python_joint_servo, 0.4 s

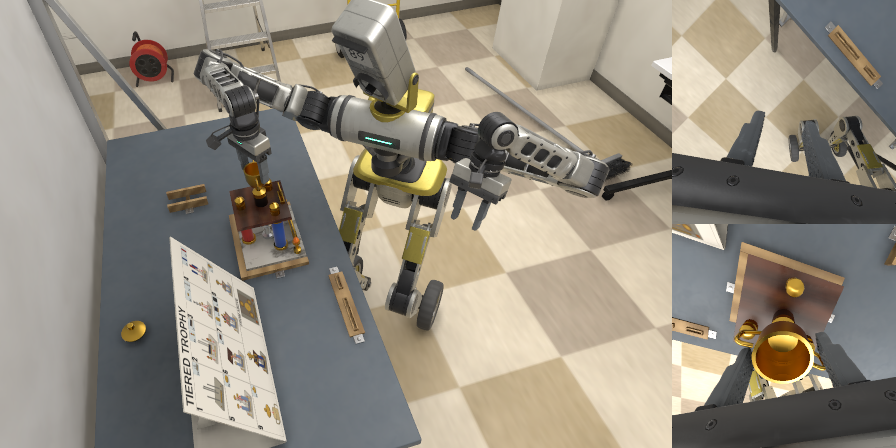R joints 146 57 -116 113 -55 100 72, 340 -250 263, -1 0 -100, -34 -94 0, 67. L joints 120 73 -73 120 -67 109 37, 333 287 293, 28 -9 -95, -29 -96 0, 42. Torso joints 274. Base. Camera 1137 366 1106, -61 -30 -73, -41 91 -4
right.servo_j([2.553, 0.996, -2.028, 1.970, -0.952, 1.749, 1.253])
right.gripper.move(0.067)
left.servo_j([2.095, 1.267, -1.273, 2.094, -1.172, 1.909, 0.644])
left.gripper.move(0.042)
torso.move(0.274)
base.move(0.000, 0.000, 0.000)

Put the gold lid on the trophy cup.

right.servo_j([2.570, 0.974, -2.005, 1.915, -0.925, 1.795, 1.240])
